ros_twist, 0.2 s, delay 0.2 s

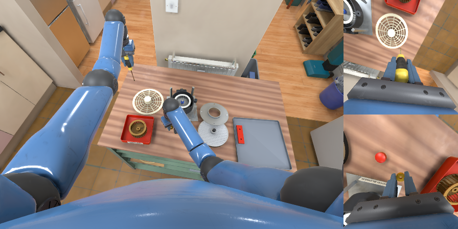R 472 -4 56, 0 0 -100, -47 88 0, 22. L 738 214 290, 0 0 -100, 1 100 0, 27. Base. Head -1 61. Camera 96 -1 873, 49 -1 -87, -2 -100 0

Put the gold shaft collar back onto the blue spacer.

right_twist: {linear: {x: 0.130, y: -0.063, z: 0.178}, angular: {x: 0.01, y: -0.01, z: -0.20}}
right_gripper: {position: 0.000}
left_twist: {linear: {x: 0.000, y: 0.000, z: 0.000}, angular: {x: 0.00, y: 0.00, z: 0.00}}
left_gripper: {position: 0.000}
cmd_vel: {linear: {x: 0.000, y: 0.000}, angular: {z: 0.00}}
head: {pan: 0.00, tilt: 0.00}
